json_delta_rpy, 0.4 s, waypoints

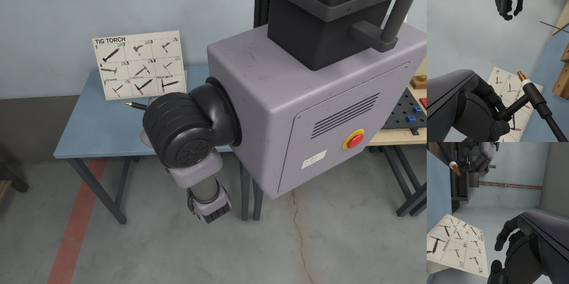R 622 -146 1102, 91 11 -39, 8 88 46, 6, tips 16 32 109, 22 61 109, 5 43 74, -11 40 66, -27 38 60. L 573 161 1029, 72 4 -69, -54 65 -53, 14, tips 16 -31 124, 22 -60 126, 5 -60 125, -12 -58 122, -30 -55 109. Base. Camera -263 293 1803, 58 -24 -78, -46 -88 -7

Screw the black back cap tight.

{"right": {"position": {"x": -54.4, "y": 5.0, "z": -66.2}, "rotation": {"roll": -4.0, "pitch": -8.0, "yaw": -8.1}, "thumb": {"thumb_x": -0.1, "thumb_y": 0.0, "thumb_z": 0.0}, "index": {"index_x": -0.3, "index_y": 0.1, "index_z": 0.0}, "middle": {"middle_x": 0.0, "middle_y": 0.0, "middle_z": 0.3}, "ring": {"ring_x": 0.0, "ring_y": 0.0, "ring_z": -0.5}, "little": {"little_x": 0.0, "little_y": 0.0, "little_z": 0.1}}, "left": {"position": {"x": -42.0, "y": -74.6, "z": 33.9}, "rotation": {"roll": -27.0, "pitch": -4.2, "yaw": -7.2}, "grip": 0.00, "thumb": {"thumb_x": 4.2, "thumb_y": -37.2, "thumb_z": -18.0}, "index": {"index_x": -2.0, "index_y": 23.9, "index_z": -11.0}, "middle": {"middle_x": 0.0, "middle_y": 11.0, "middle_z": -5.0}, "ring": {"ring_x": -1.1, "ring_y": 4.3, "ring_z": -1.9}, "little": {"little_x": -0.4, "little_y": 0.2, "little_z": 0.0}}, "base": {"forward": 0.1, "left": 0.0, "turn_left": 0.0}}
